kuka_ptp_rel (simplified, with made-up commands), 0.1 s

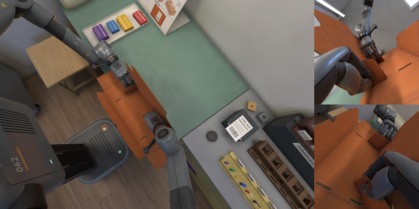R joints 75 67 -116 103 -40 18 95, 441 -114 824, 6 -3 -100, 9 100 -2, 0, tips 18 35 123, 24 52 125, 6 45 120, -13 48 119. L joints 55 62 -112 91 32 53 19, 449 107 814, 8 -69 -72, -8 72 -69, 0, tips 14 -39 122, 24 -49 124, 6 -48 122, -13 -51 121. Torso joints 681. Base. Camera 376 -181 1595, 18 16 -97, 82 -56 6

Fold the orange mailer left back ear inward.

R: PTP_REL {A1 -0.01, A2 -0.09, A3 -0.07, A4 0.00, A5 -0.05, A6 -0.10, A7 0.06}
L: PTP_REL {A1 0.03, A2 -0.84, A3 0.20, A4 -0.60, A5 0.27, A6 -0.24, A7 0.13}
L: GRIP(0.1)
